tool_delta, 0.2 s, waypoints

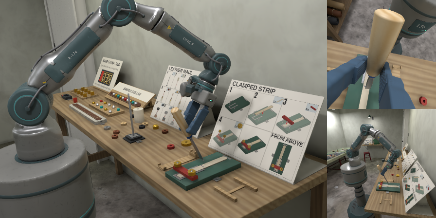R 36 433 1118, -51 83 -22, -45 -4 89, 29. Camera 1434, -3 30 95, 100 9 0

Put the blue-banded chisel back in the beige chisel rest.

R510523509509479498489
